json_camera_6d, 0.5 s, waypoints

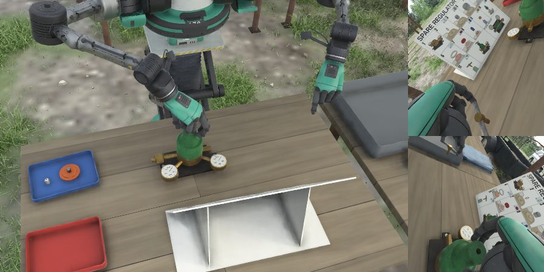R -42 -22 1092, -5 64 77, 95 27 -16, 47, tips 15 16 124, 24 77 126, 6 78 125, -10 40 62, -22 39 57. L 348 -106 1206, -4 64 77, 32 -72 61, 42, tips 15 -8 124, 15 -86 125, 6 -45 63, -10 -43 56, -22 -42 51. Base. Camera 982, 4 -64 -76
{"right": {"position": [-0.042, -0.022, 1.092], "rotation": [0.305, -0.719, 0.624, 0.951, 0.267, -0.157], "gripper": 0.047, "thumb": [0.015, 0.016, 0.124], "index": [0.024, 0.077, 0.126], "middle": [0.006, 0.078, 0.125], "ring": [-0.010, 0.040, 0.062], "little": [-0.022, 0.039, 0.057]}, "left": {"position": [0.348, -0.106, 1.206], "rotation": [-0.947, -0.271, 0.172, 0.318, -0.722, 0.614], "gripper": 0.042, "thumb": [0.015, -0.008, 0.124], "index": [0.015, -0.086, 0.125], "middle": [0.006, -0.045, 0.063], "ring": [-0.010, -0.043, 0.056], "little": [-0.022, -0.042, 0.051]}, "base": [0.000, 0.000, 0.000]}

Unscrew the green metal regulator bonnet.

{"right": {"position": [-0.041, -0.022, 1.091], "rotation": [0.940, -0.230, 0.250, 0.337, 0.732, -0.592], "gripper": 0.046, "thumb": [0.015, 0.016, 0.124], "index": [0.024, 0.077, 0.126], "middle": [0.006, 0.077, 0.125], "ring": [-0.010, 0.040, 0.065], "little": [-0.021, 0.039, 0.059]}, "left": {"position": [0.349, -0.106, 1.205], "rotation": [-0.947, -0.271, 0.172, 0.318, -0.722, 0.615], "gripper": 0.028, "thumb": [0.015, -0.021, 0.124], "index": [0.016, -0.073, 0.125], "middle": [0.006, -0.045, 0.063], "ring": [-0.011, -0.044, 0.055], "little": [-0.021, -0.041, 0.051]}, "base": [0.000, 0.000, 0.000]}
